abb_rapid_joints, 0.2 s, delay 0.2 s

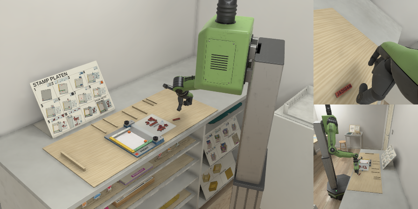R joints -16 36 89 -82 113, 287 -496 71, 5 0 -100, -24 -97 -1, 30, tips 15 16 107, 16 79 107, 7 44 74, -10 40 65. Torso joints 899. Base. Camera -88 1211 1067, 26 -83 -49, -95 -30 2
MoveAbsJ [-16.0,36.2,89.1,-82.1,112.5], vmax, fine, tool0;
g_MoveTo 30.5;
Set_thumb [15.5,15.7,107.0];
Set_index [15.9,78.5,107.2];
Set_middle [6.6,43.8,73.6];
Set_ring [-9.8,40.0,65.5];
Set_torso [899.4];
Set_base [0.0,0.0,0.0];

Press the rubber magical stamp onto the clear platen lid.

MoveAbsJ [-9.0,32.0,82.7,-93.8,126.1], vmax, fine, tool0;
g_MoveTo 30.4;
Set_thumb [15.2,15.5,107.8];
Set_index [16.1,78.5,107.6];
Set_middle [6.6,43.8,72.9];
Set_ring [-9.8,39.9,64.9];
